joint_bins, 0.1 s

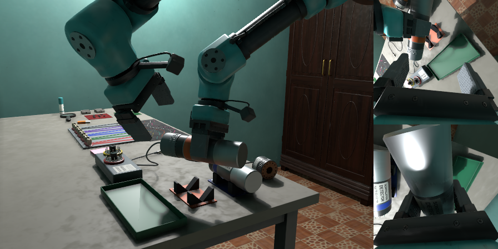R joints -22 49 87 -3 47 24, 660 5 129, -3 29 -96, -1 96 29, 58. L joints -8 44 69 15 73 8, 701 143 233, -13 -55 -83, -12 84 -53, 94. Camera 297 616 359, 55 -80 -23, -83 -56 0

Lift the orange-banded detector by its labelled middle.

129 127 128 138 130 109 130 129 135 121 139 129 126 255
